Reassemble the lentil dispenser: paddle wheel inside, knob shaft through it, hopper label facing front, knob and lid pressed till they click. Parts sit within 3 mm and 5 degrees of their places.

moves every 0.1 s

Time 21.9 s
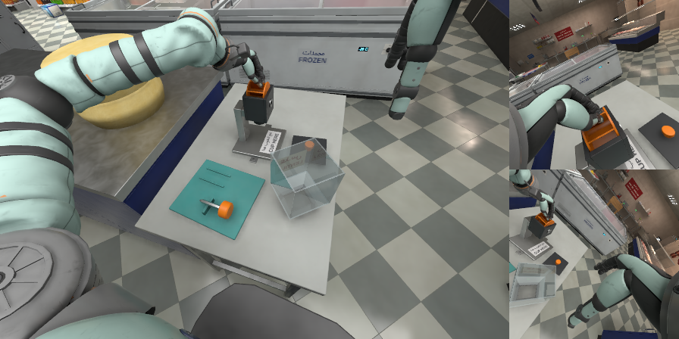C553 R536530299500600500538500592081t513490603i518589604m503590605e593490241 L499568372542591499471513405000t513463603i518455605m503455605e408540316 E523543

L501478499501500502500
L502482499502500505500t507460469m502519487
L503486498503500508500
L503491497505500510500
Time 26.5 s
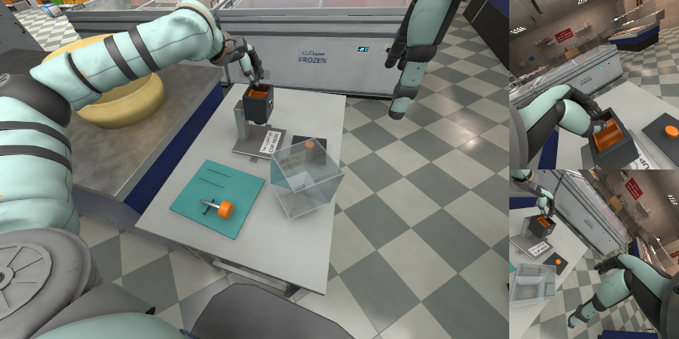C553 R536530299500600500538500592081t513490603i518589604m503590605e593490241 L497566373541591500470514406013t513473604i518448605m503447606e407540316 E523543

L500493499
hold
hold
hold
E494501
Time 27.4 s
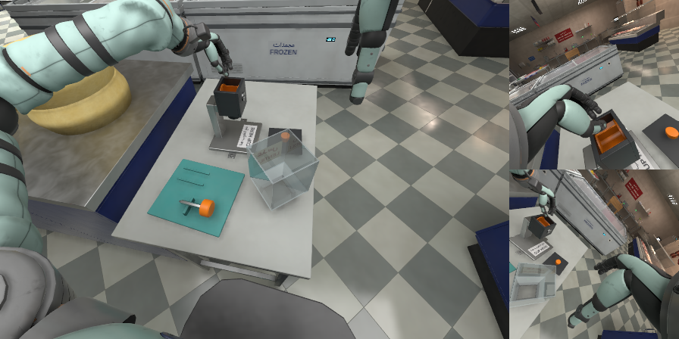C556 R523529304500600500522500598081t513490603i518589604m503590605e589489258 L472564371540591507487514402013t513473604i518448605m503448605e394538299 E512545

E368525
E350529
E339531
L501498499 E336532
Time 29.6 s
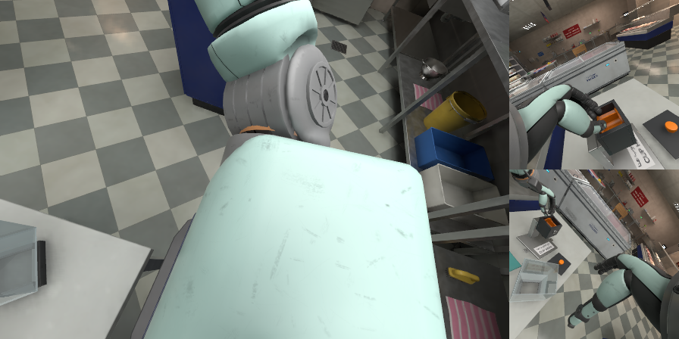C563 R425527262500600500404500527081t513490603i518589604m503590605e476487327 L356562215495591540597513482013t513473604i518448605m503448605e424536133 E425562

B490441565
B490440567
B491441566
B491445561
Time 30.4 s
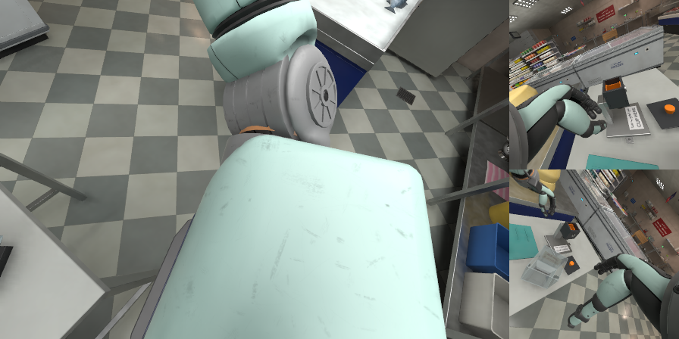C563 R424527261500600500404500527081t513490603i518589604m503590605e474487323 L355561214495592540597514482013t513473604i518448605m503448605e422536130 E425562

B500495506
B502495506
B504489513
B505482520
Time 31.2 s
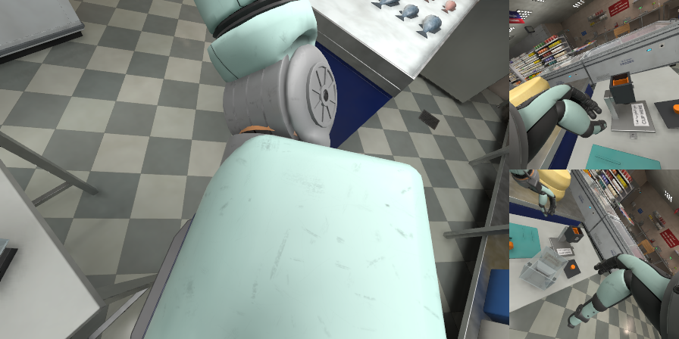C563 R425527262500600500404500527081t513490603i518589604m503590605e474487325 L355561214495592540597514482013t513473604i518448605m503448605e422536132 E425562

B514455551
B516450556
B518447561
B519443565
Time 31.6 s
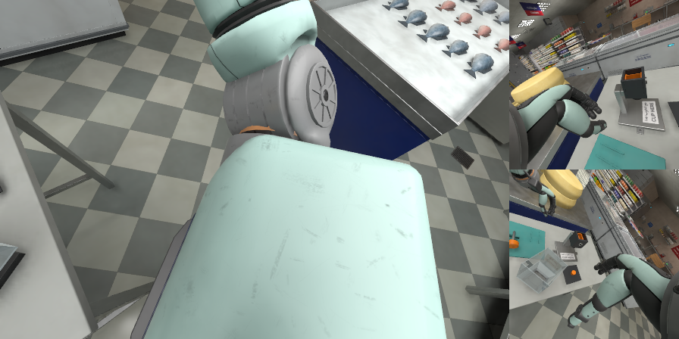C563 R424527261500600500404500527081t513490603i518589604m503590605e474487326 L355561214495591540597514482013t513473604i518448605m503448605e423536132 E425562

B520440568
B521437571
B522435574
B522434576
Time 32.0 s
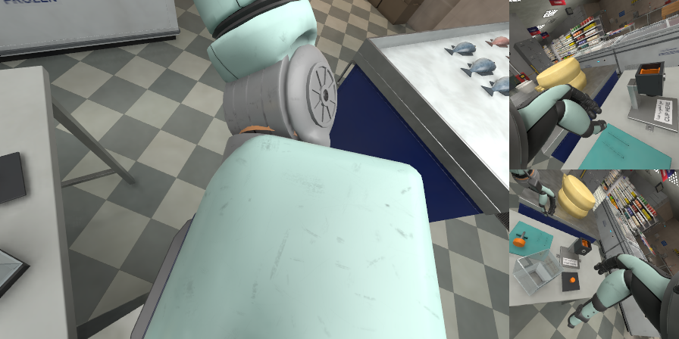C563 R424527261500600500404500527081t513490603i518589604m503590605e474487325 L355561214495591540597514482013t513473604i518448605m503448605e423536132 E425562

B523433577
B523432577
B523432577
B524432578
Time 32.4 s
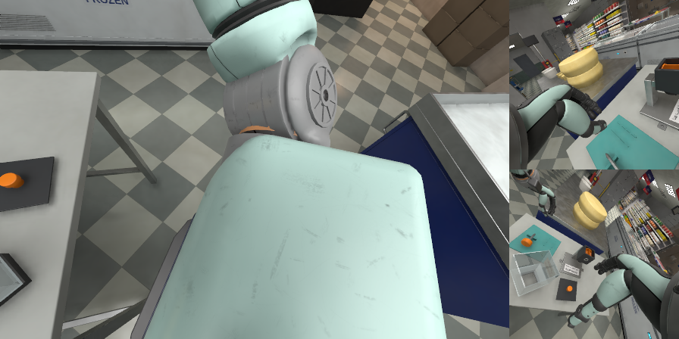C563 R424527261500600500404500527081t513490603i518589604m503590605e474487325 L355561214495591540597514482013t513473604i518448605m503448605e423536132 E425562

B523433577
B522434574
B521437572
B521439569
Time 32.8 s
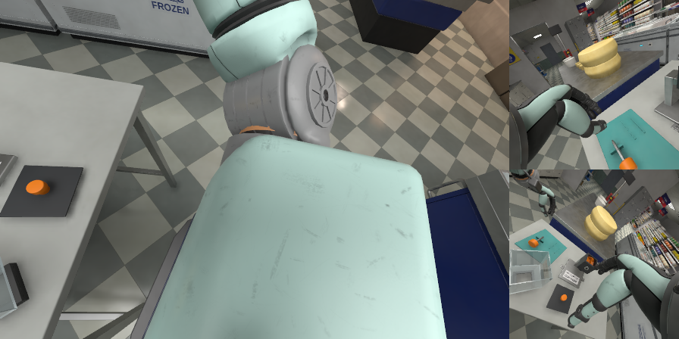C563 R424527261500600500404500527081t513490603i518589604m503590605e474487324 L355561214495591540597514482013t513473604i518448605m503448605e423536131 E425562

B520442566
B518446562
B516450557
B515454552
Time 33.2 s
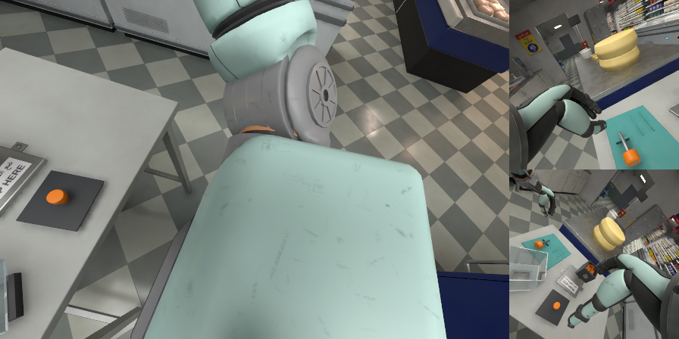C563 R425527261500600500404500527081t513490603i518589604m503590605e475487324 L355561214495592540597513482013t513473604i518448605m503448605e423536131 E425562

B513458547
B511463541
B509469535
B508475529
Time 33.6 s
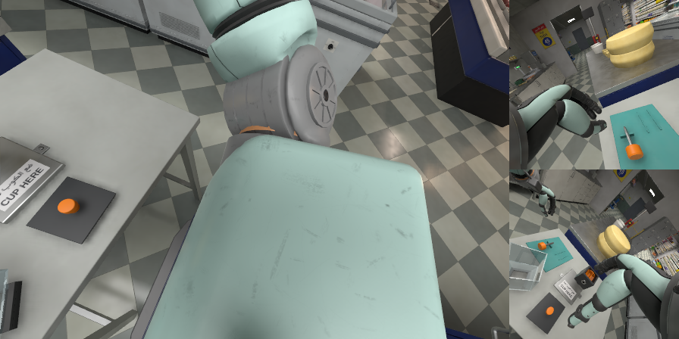C563 R425527261500600500404500527081t513490603i518589604m503590605e475487324 L355561214495592540597514482013t513473604i518448605m503448605e423536131 E425562

B506480523
B504486516
B502492509
hold
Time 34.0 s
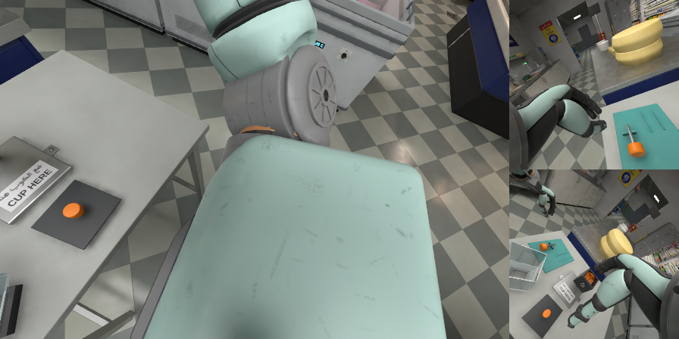C563 R425527261500600500404500527081t513490603i518589604m503590605e475487324 L355561214495592540597513482013t513473604i518448605m503448605e423536131 E425562

hold
hold
hold
hold
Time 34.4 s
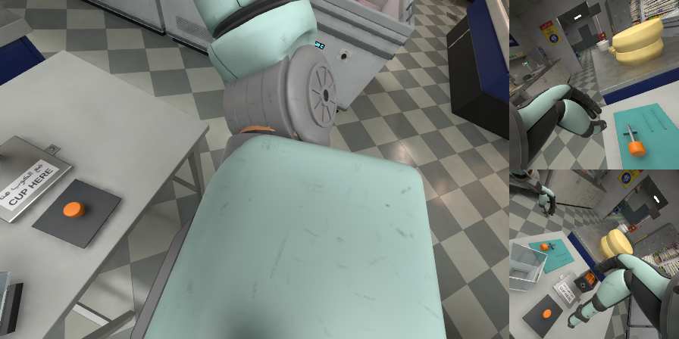C563 R425527261500600500404500527081t513490603i518589604m503590605e475487325 L355561214495591540597514482013t513473604i518448605m503448605e423536132 E425562

hold
hold
hold
hold
E504498
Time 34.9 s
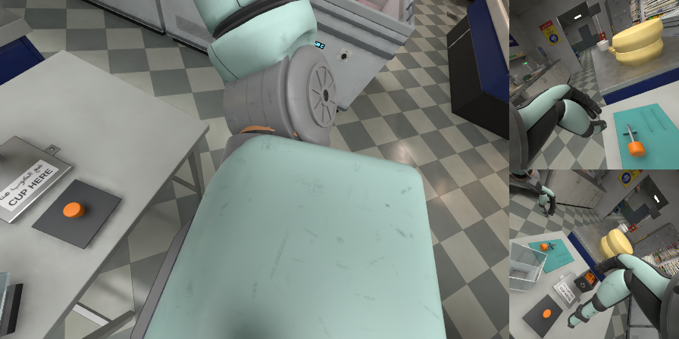C563 R425527261500600500404500527081t513490603i518589604m503590605e475487325 L355561214495591540597514482013t513473604i518448605m503448605e423536132 E425562

E521489
E548476
E580460
E610445
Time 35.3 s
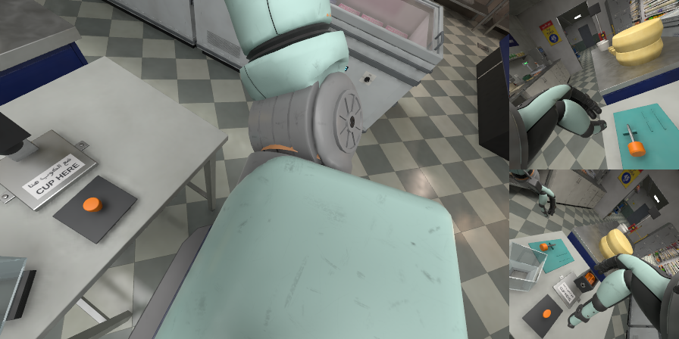C560 R431528272500600500410500543081t513490603i518589604m503590605e491488326 L354562237502591540593514465013t513473604i518448605m503448605e407537145 E435557

E633433
E648426
E653424
E647426
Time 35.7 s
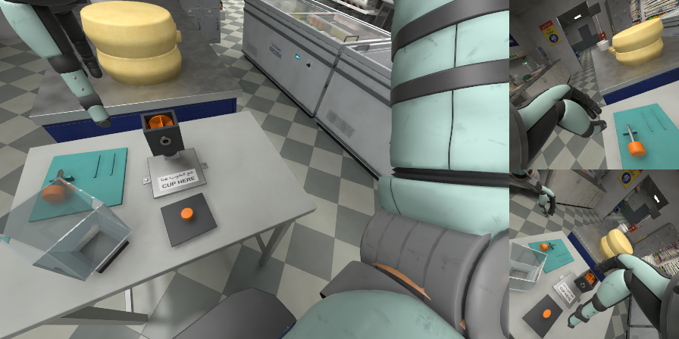C549 R467532300500600500451500587081t513490603i518589604m503590605e547492309 L384566315525591532556514418013t513473604i518448605m503448605e374541209 E470540

E632434
E608446
E577462
hold
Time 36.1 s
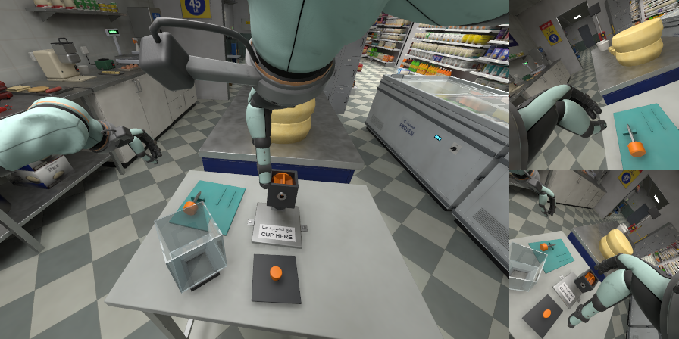C536 R505536304500600500499500600081t513490603i518589604m503590605e580496273 L441571357537591516509514401013t513473604i518448605m503448605e381546269 E499525

hold
hold
hold
hold
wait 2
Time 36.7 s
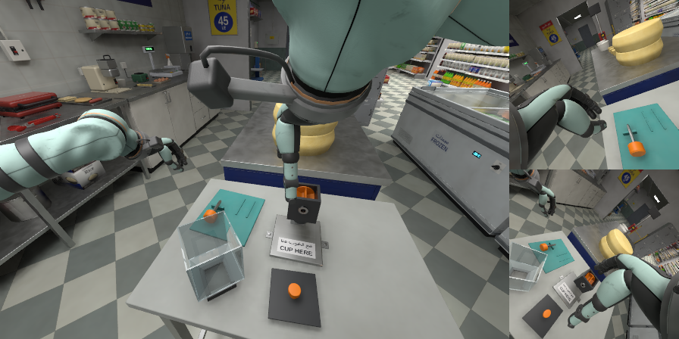C534 R510537303500600500506500600081t513490603i518589604m503590605e583497268 L449572361538591514503514401013t513473604i518448605m503448605e384546276 E503523

R497503501500499500500t500504501i500497501m500496500
R490508505499497500500t500509501i500491501m500491500
R481515510498494500500t500511501i500489501m500488500
R472523515498491500500t500513500i500488500m500488500
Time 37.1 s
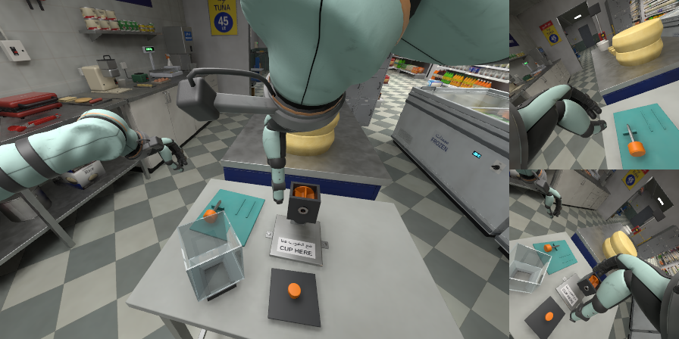C534 R506541306500600498501502600071t513497605i518581606m503582605e580499272 L449572361538591514503514401013t513473604i518448605m503448605e383546277 E503523

R465530520498489500500t500511500i500490500m500488500
R460534523497487500500t500511500i500489500m500488500
R458536522497486500500t500513500i500489500m500488500
R459536522498486500500t500513500i500489500m500488500
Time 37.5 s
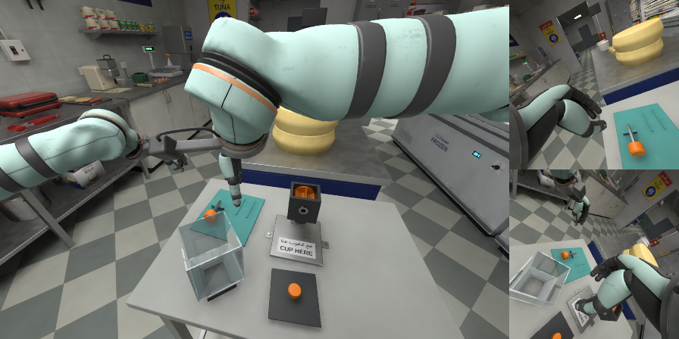C534 R489556315503600493482507598045t513511605i518568606m503567605e566508283 L449572360538591514503513401013t513473604i518448605m503448605e384546276 E503523

R460537522498486500500t500504500i500497500m500499500
R462538521497487500500t501519495i500487497m500493498
R468537517497488500500t500501500i500496500m500496500
R475534513498489501500t500507499i500494499m500496499
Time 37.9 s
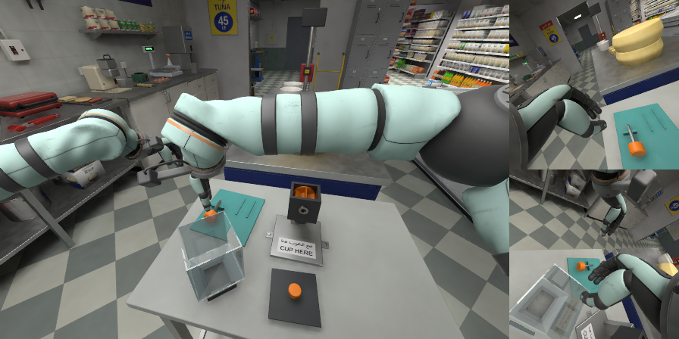C534 R472573324506599488464513592020t513525603i518556604m503560604e552521290 L450572360538591514503514401013t513473604i518448605m503448605e384546276 E503523

R484525509499491501500t502521492i499485495m500491497
R492516504500495501500t500502500i500498500m500499500
R498507500500498501500t500493501i500504501m500501501
Rt499485504
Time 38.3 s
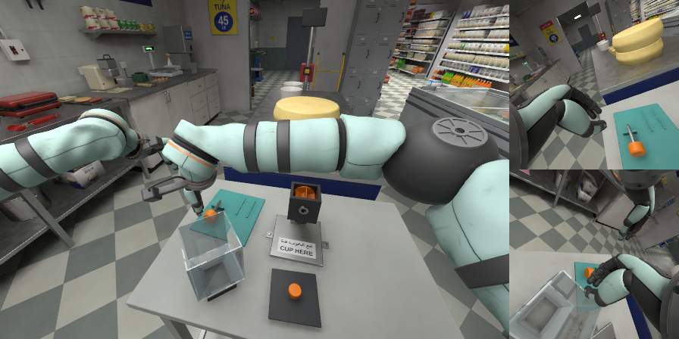C534 R467581327506599487456514589012t513530602i517552604m503556604e548528292 L450572360538591514503514401013t513473604i518448605m503448605e384546276 E503523

R501498499
hold
hold
hold
R502497499
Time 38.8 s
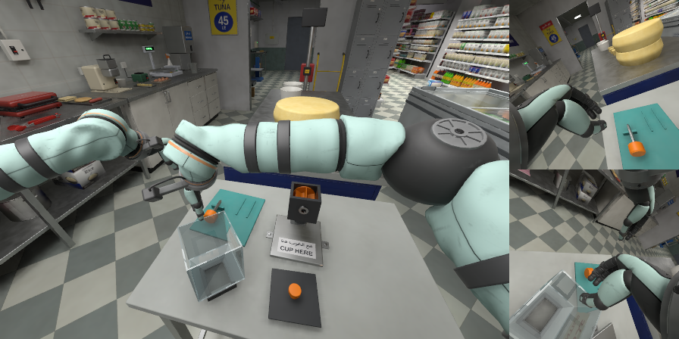C534 R467581327506599487456514589025t513521604i517557605m503558605e548528292 L450572360538591514503514401013t513473604i518448605m503448605e384546276 E503523

R502497498
R502497498
hold
hold
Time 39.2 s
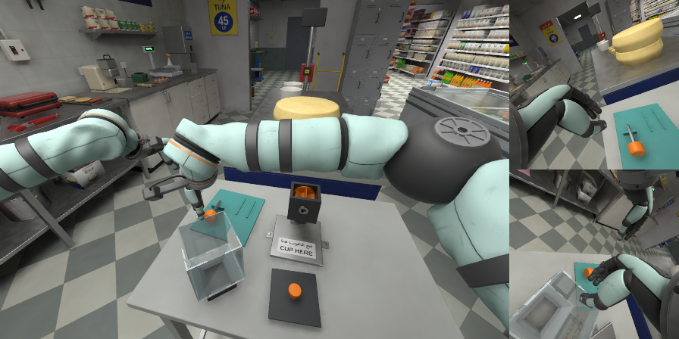C534 R468581327506599487456514589025t513521604i517557605m503558605e548528292 L450572360538591514503514401013t513473604i518448605m503448605e384546276 E503523

R501503499
R501508499501499500500
R501514499
R501518499t500502500i500499500m500498500
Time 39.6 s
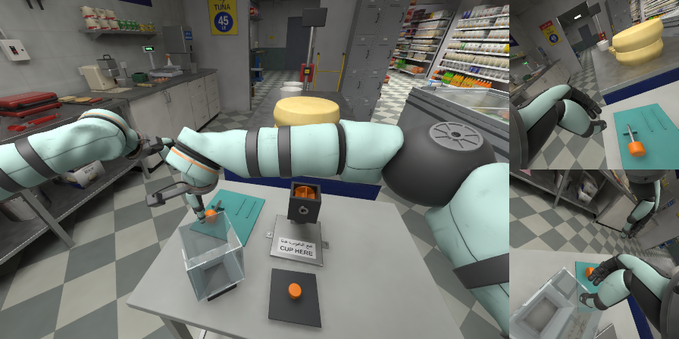C534 R468585327506599488455513588025t513521604i517557605m503558605e548530293 L450572360538591514503514401013t513473604i518448605m503448605e384546276 E503523

R501519499t500505500i500497500m500496500e498518505
R501518499m500496500e498516504
R501513499t500504500i500497500m500496500
R501507498t500503500i500497500m500496500
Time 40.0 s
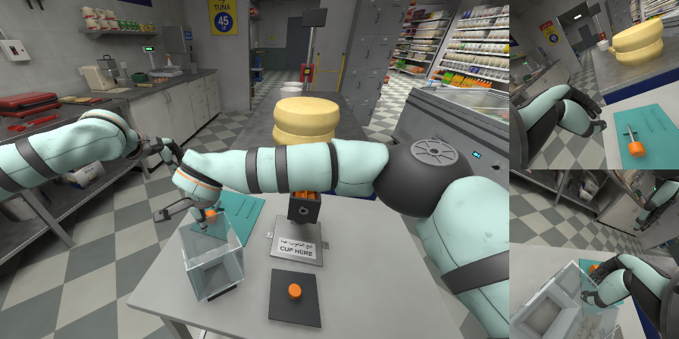C534 R468593327506599488455513588017t513525604i517555605m503554605e548535294 L450572360538591514503514401013t513473604i518448605m503448605e384546276 E503523

R501503498t500503500i500497500m500496500
Rt500503500i500497500m500496500
Rt500503500i500496500m500495500
Rt500503500m500495500
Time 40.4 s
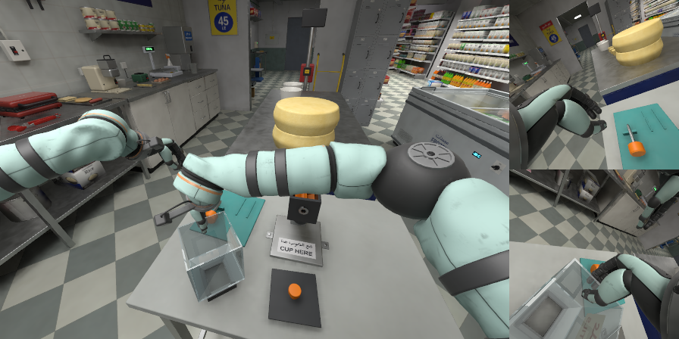C534 R468594327506599488455513588010t513528604i517551605m503549605e548536295 L450572360538591514503514401013t513473604i518448605m503448605e384546276 E503523

Rt500503500i500496500m500495500
Rt500503500i500496500m500495500
Rt500504500i500496500m500500499
Ri500496500m500501499
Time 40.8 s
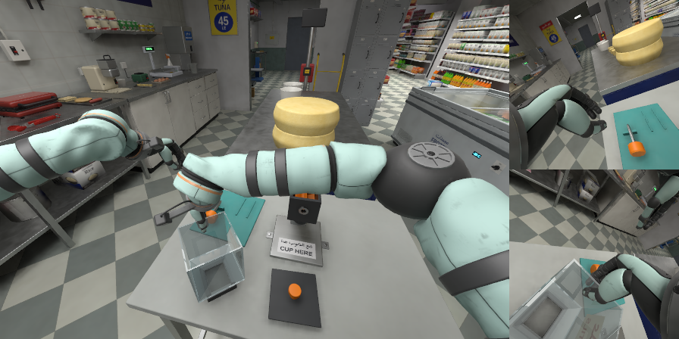C534 R468594327506599488455513588002t513531604i517547605m503545606e548536294 L450572360538591514503514401013t513473604i518448605m503448605e384546276 E503523

Rt499499500i500496500m500502500
Rt500508497i500494498m500497499
R501498499t503526487i499484492m501491496
R501494499t507540473i498474483m501485492
